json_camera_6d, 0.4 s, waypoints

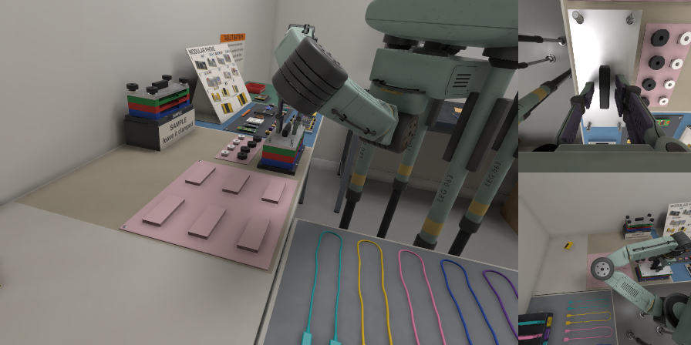R 86 -138 893, -9 88 46, -96 -20 20, 35. Base. Camera 381, 9 -88 -46
{"arm": {"position": [0.086, -0.138, 0.893], "rotation": [-0.267, 0.424, -0.866, -0.959, -0.204, 0.196], "gripper": 0.035}, "base": [0.000, 0.000, 0.000]}

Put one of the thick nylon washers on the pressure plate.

{"arm": {"position": [0.061, -0.167, 0.873], "rotation": [-0.267, 0.425, -0.865, -0.959, -0.205, 0.195], "gripper": 0.035}, "base": [0.000, 0.000, 0.000]}
